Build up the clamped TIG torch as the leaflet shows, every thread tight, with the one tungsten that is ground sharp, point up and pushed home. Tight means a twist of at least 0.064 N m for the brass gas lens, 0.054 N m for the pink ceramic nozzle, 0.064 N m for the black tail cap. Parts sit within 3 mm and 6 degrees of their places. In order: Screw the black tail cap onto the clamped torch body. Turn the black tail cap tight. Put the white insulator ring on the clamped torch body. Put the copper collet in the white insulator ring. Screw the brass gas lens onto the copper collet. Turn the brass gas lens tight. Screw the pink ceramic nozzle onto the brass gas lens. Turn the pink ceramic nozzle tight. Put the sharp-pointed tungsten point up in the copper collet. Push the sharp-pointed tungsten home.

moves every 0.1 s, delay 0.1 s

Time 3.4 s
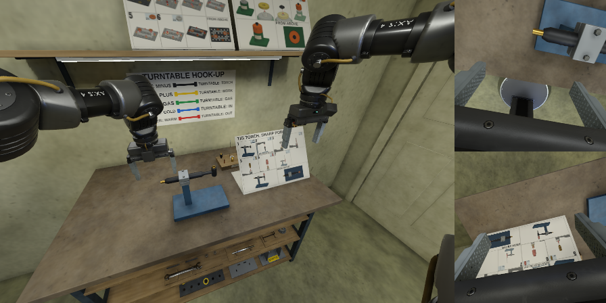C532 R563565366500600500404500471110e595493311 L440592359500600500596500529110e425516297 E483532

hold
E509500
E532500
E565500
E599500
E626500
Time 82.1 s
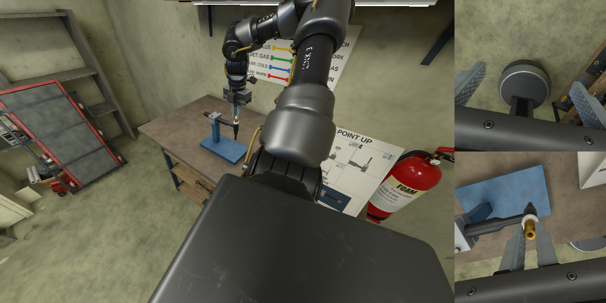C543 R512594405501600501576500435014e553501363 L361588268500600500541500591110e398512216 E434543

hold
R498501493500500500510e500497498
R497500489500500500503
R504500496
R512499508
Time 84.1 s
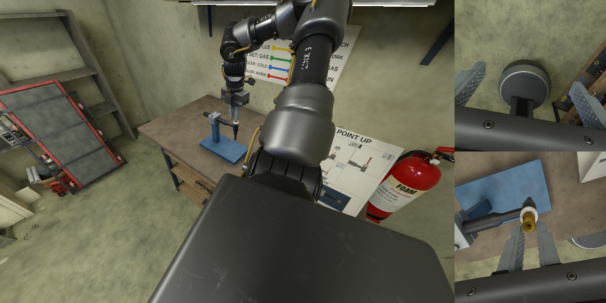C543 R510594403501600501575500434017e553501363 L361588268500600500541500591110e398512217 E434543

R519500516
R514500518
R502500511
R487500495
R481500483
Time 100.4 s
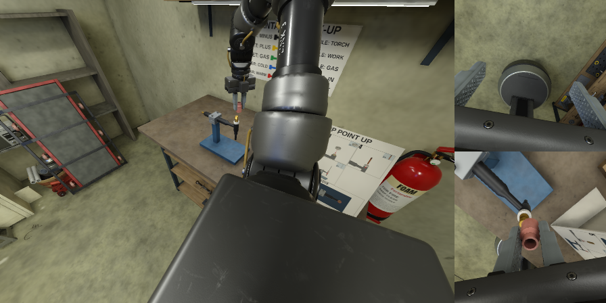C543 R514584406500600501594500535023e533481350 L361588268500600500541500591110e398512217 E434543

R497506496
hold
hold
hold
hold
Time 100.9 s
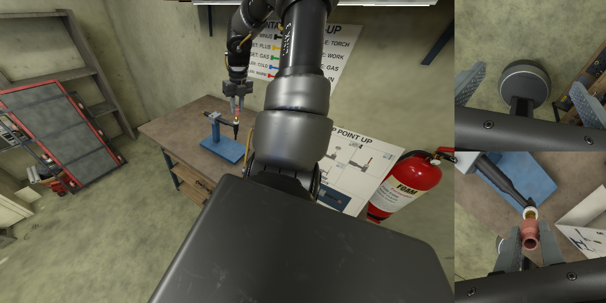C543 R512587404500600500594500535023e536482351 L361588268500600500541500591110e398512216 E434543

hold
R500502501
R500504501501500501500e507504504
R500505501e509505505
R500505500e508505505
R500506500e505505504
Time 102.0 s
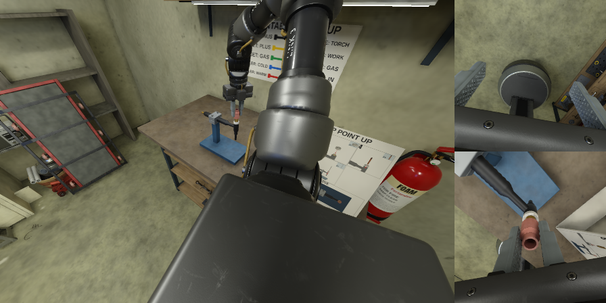C543 R512591405499600501594500535023e540486354 L361588268500600500541500591110e398512216 E434543

R500506499e504505504
R500506500e504505504
R500505500500503500500e504506504
R500503500500522500500
R500502499501543500500
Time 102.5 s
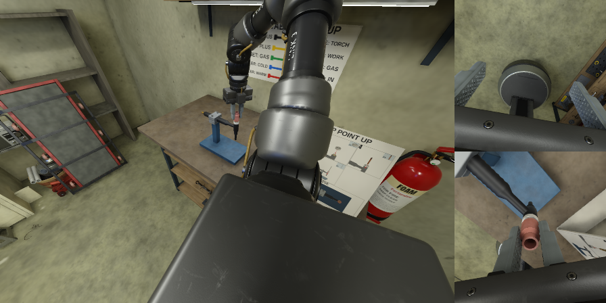C543 R512594405499600501594500533023e542489356 L361588268500600500541500591110e398512216 E434543

R500502499501556500500
R500502499501558500500
R500502499500558500500
R500502499500559500500
R500502499500559500500e506509507
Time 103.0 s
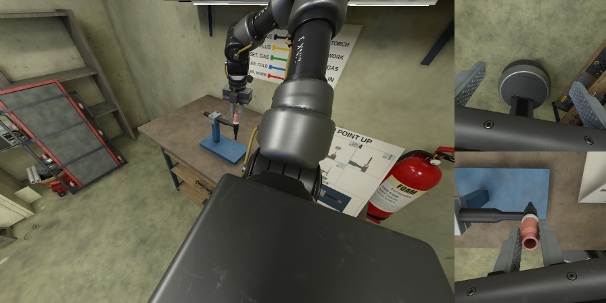C543 R512594405501600502587500450023e547493359 L361588268500600500541500591110e398512216 E434543

R500502499500554500500
R500502499500535500500
R500502499500515500500
hold
hold
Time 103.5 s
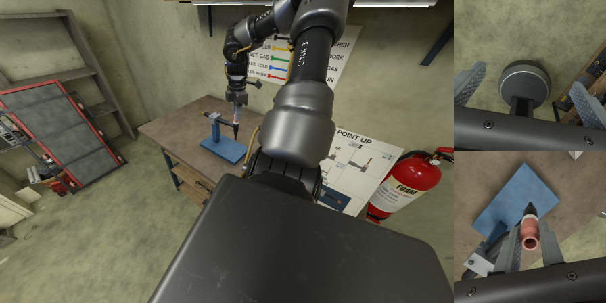C543 R512594405501600501532500405023e549496361 L361588268500600500541500591110e398512216 E434543

R495501496500500499510
R492501493500500500504
R501501496
R516499503
R516499509
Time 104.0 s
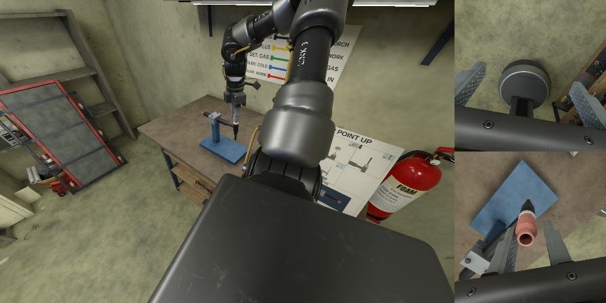C543 R511595403501600501532500405032e550496361 L361588268500600500541500591110e398512216 E434543

R506499508
R488500503
R477500495
R480500491
R494500492
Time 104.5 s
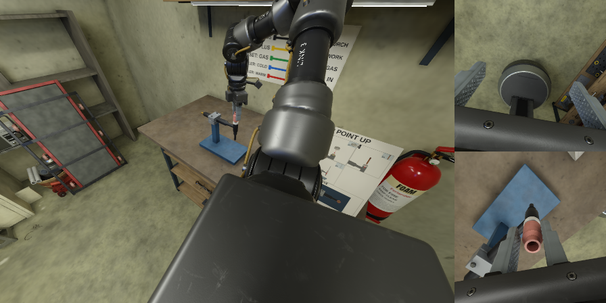C543 R511595406501600500532500405027e548497362 L361588268500600500541500591110e397512217 E434543

R512500498
R523500504
R519500508
R505499508
R487499503
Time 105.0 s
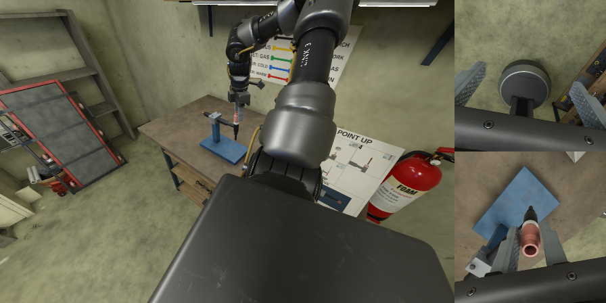C543 R515595405501600501532500405027e551497361 L361588268500600500541500591110e398512216 E434543

R477500495
R481500492
R495500492
R512500498
R523500504
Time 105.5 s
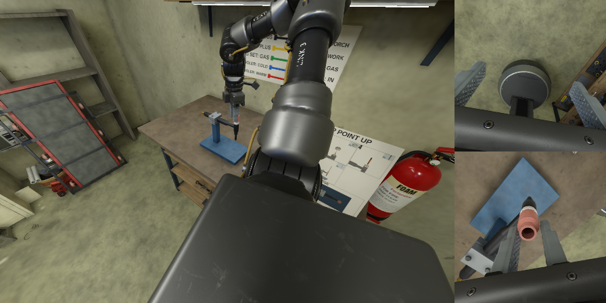C543 R510595404502600501532500405027e549497362 L361588268500600500541500591110e399512216 E434543

R518500508
R505500508
R487499502
R477500495
R481500492
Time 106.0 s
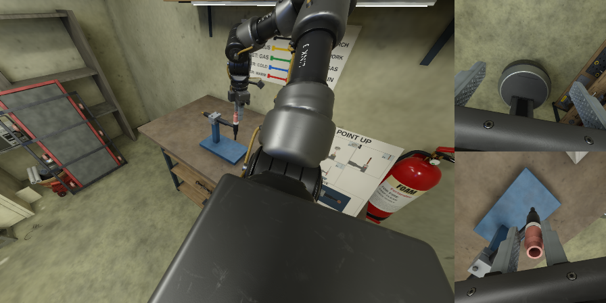C543 R513595406501600500532500405028e550498362 L361588268500600500541500591110e398512217 E434543

R495500492
R512500498
R523500504
R519500508
R505499508
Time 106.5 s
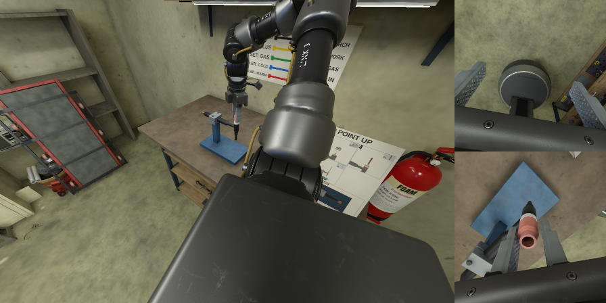C543 R513595404501600501532501405027e552498361 L361588268500600500541500591110e398512216 E434543

R487499502
R477500495e484497503
R481500492e490496500
R495500492e500497497
R512500498e510500496
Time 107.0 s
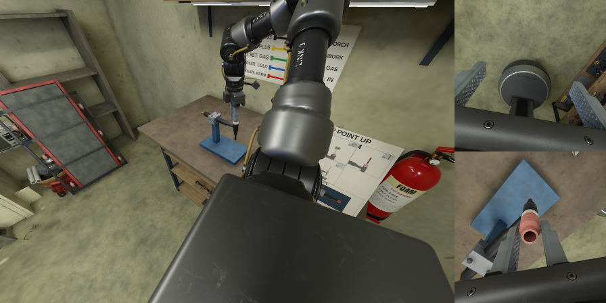C543 R509595405502600500532500405027e548497362 L361588268500600500541500591110e398512217 E434543

R523500504
R519500508
R505500508
R487500503
R477500496
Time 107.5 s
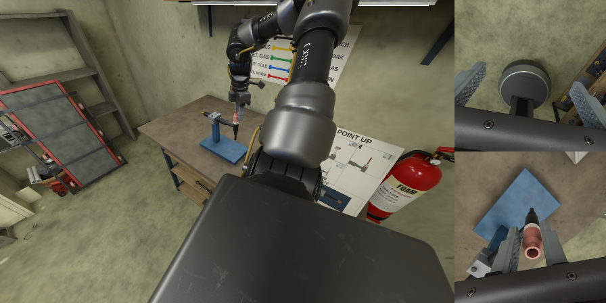C543 R515595406501600501532500405027e551497361 L361587268500600500541500591110e398512217 E434543

R481500492
R494500492
R512500498
R523500504
R519500508
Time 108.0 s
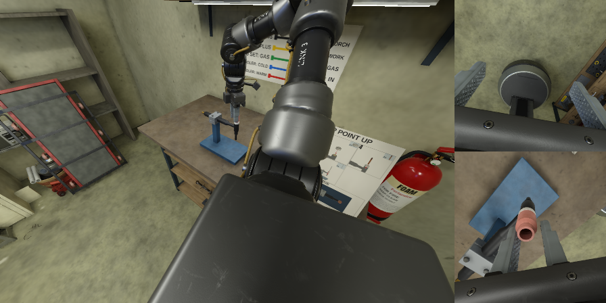C543 R511595404501600501532501405027e550497361 L361588268500600500541500591110e399512216 E434543

R506500508
R488500503
R478500497
R485499496
R499500498
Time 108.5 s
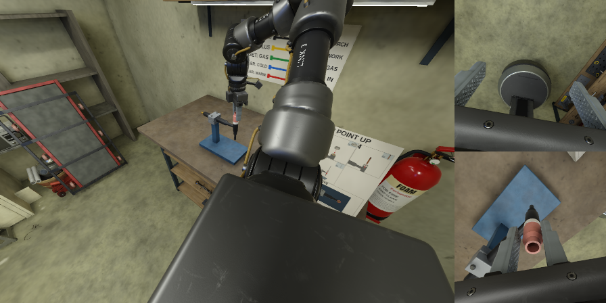C543 R511595406502600500532500405028e548498363 L361587268500600500541500591110e397512217 E434543

R506500500
hold
hold
hold
hold
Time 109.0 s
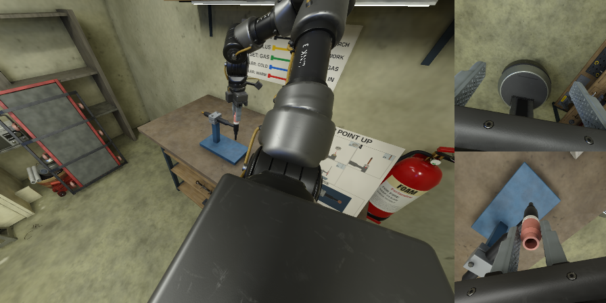C543 R512595405501600501532500405027e550498362 L361588268500600500541500591110e398512216 E434543

hold
R500500500500500500490
hold
hold
hold
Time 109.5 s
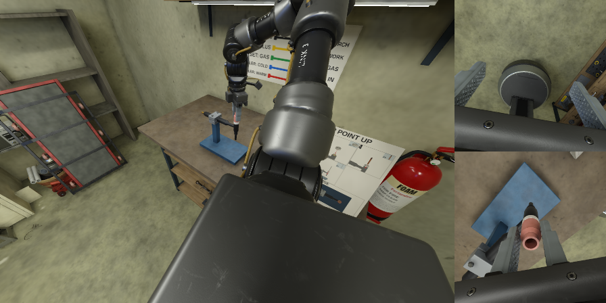C543 R512595405501600500532500405024e550498362 L361588268500600500541500591110e398512216 E434543

R500499500500504499500
R500499500500522499500
R500499500500541500500
R500499500501553501504
R500500500501556500500e507510505
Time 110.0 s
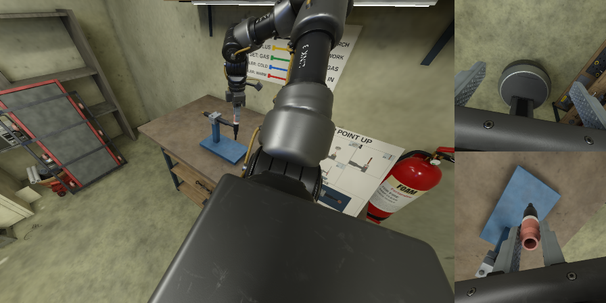C543 R512595405502600500506500400024e551499363 L361588268500600500541500591110e398512216 E434543

R499500500500557500500
R500500500500556500500
R500500500500556500500
R500500500501556500500
R500500500501556500500e505511504
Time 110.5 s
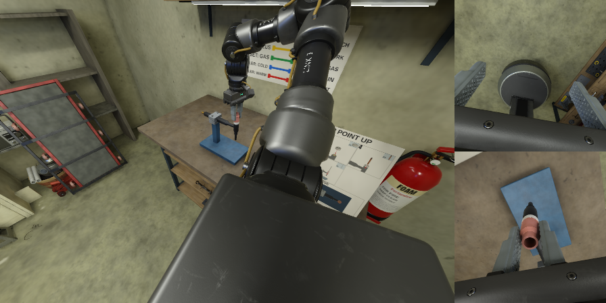C543 R512595405501600499421500438024e555505365 L361588268500600500541500591110e398512216 E434543

R500501499500552500500
R500501499500534500500
R500500500500514500500
hold
R500500500
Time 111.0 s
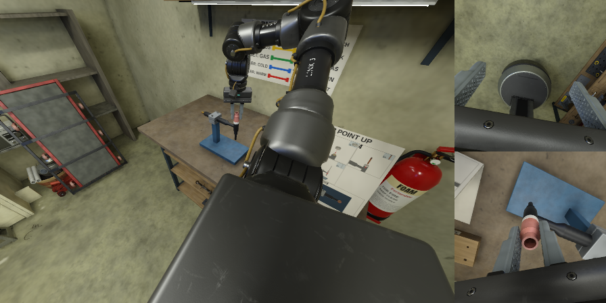C543 R512595405500600499400500502024e558509367 L361588268500600500541500591110e398512217 E434543

hold
R500500500500500500510
R500500500500500500508
hold
hold
R500496501
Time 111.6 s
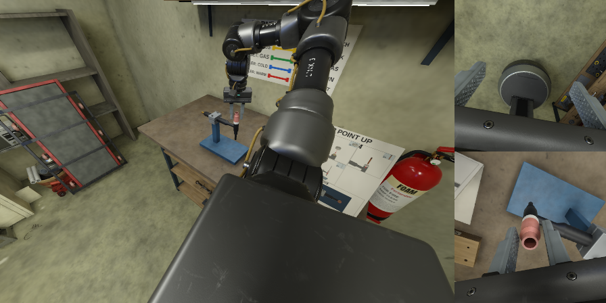C543 R512595405500600498400500502031e557509367 L361588268500600500541500591110e398512216 E434543

R501489505
R505482515e488483495
R511480527e480478495
R522482537e479484498
R535488540500497500500
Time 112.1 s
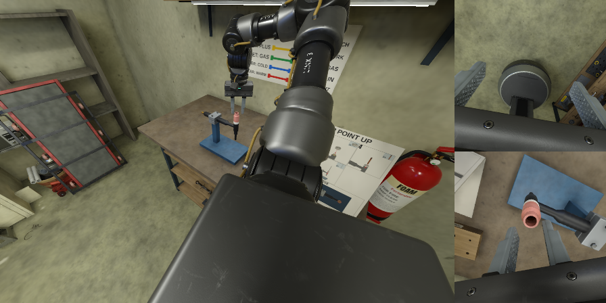C543 R514589411500600498400500502031e553504365 L361588268500600500541500591110e398512217 E434543

R550496536500494500500
R563503529501490500500
R570509520501488500500
R573513512501486500500
R573516507501486499500
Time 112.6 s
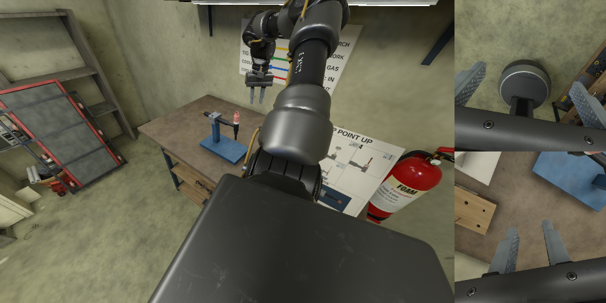C543 R539588427500600498400499490031e553505365 L361588268500600500541500591110e398512216 E434543

R572519505501486499500
R570522506501487500500
R569524508501487500500
R564525511501488499500
R556525513500491499500e502535515
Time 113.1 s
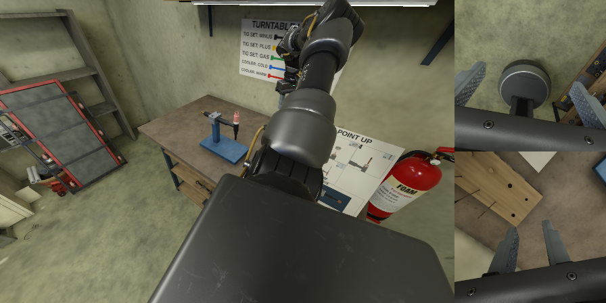C543 R575597431499600500406499467031e563514366 L361588268500600500541500591110e398512217 E434543

R542523512500495499500
R527520509
R514516506
hold
R502502500
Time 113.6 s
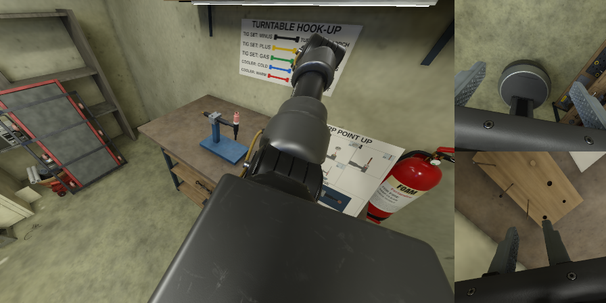C543 R594607436500600500409500459031e564530372 L361588268500600500541500591110e398512216 E434543

hold
hold
R501504498500500500486
R501510497
R502515496
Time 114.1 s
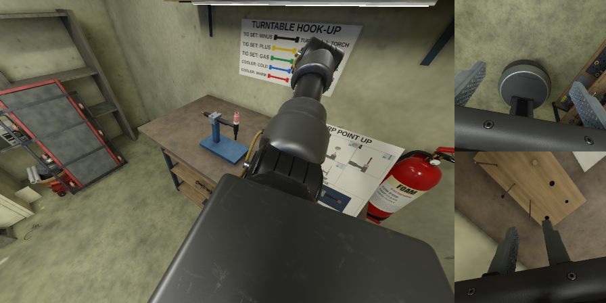C543 R595608436500600500409500459029e564531373 L361588268500600500541500591110e398512216 E434543

R501516497
R501513498
R500508499
hold
hold
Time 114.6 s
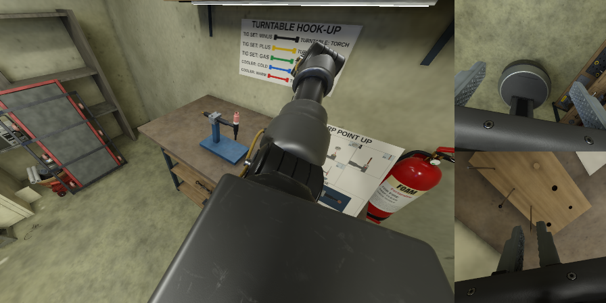C543 R595615435500600500409500459017e566534373 L361588268500600500541500591110e398512216 E434543

hold
hold
hold
R500500500500500500482
hold
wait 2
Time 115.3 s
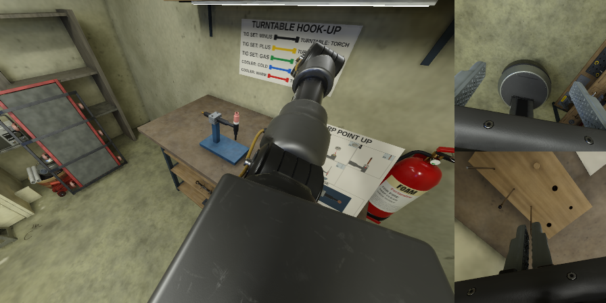C543 R595615435500600500409500459002e566534373 L361588268500600500541500591110e398512216 E434543

hold
hold
R500495500
R500488500
R500480499
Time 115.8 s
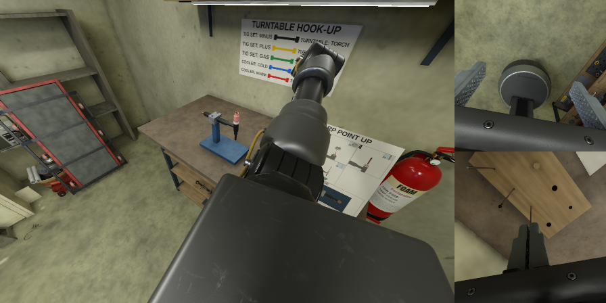C543 R595614435500600500409500459001e566534373 L361588268500600500541500591110e398512216 E434543

R499476499
R496474496
R492476490
R483476484500499500500
R474472479500498500500
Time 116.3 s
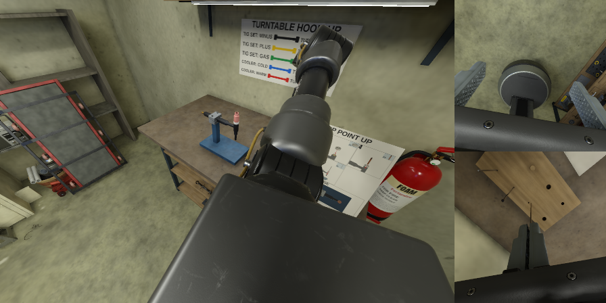C543 R593603432500600500409500459001e565525370 L361588268500600500541500591110e398512216 E434543

R464467476500496500500
R456462476499494500500
R451460478499492500500
R447460481499489500500
R446461482499488501500e479462481
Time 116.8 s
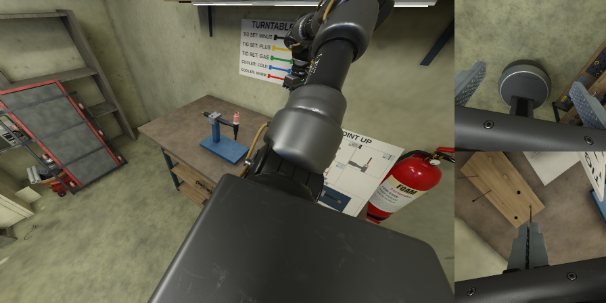C543 R573585422501600500413501450001e566503358 L361588268500600500541500591110e398512217 E434543

R446461484498488500500e474466484
R445462484498489500500e472470486
R444463486499489500500
R443464486499488500500e473479489
R442464485499488500500e476486494
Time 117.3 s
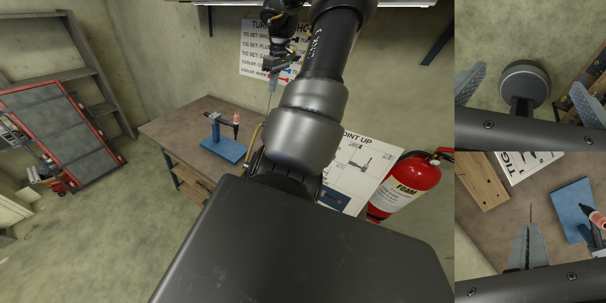C543 R546566414502600499425501434001e554486349 L361588268500600500541500591110e398512216 E434543

R444467484498490501500e476488495
R445470485499492501500
R451477486499494500500
R458484487
R469492490
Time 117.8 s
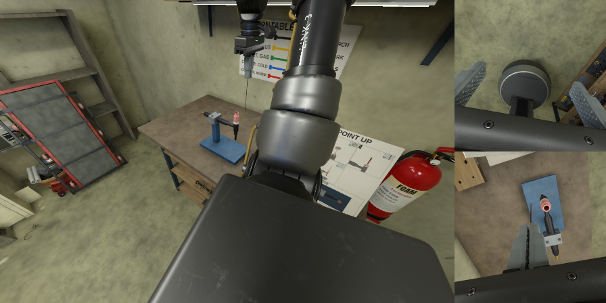C543 R520551407503600499436501423001e541479345 L361588268500600500541500591110e398512217 E434543

R481501494499499501500
R491504497
R497503499500500501500
hold
hold
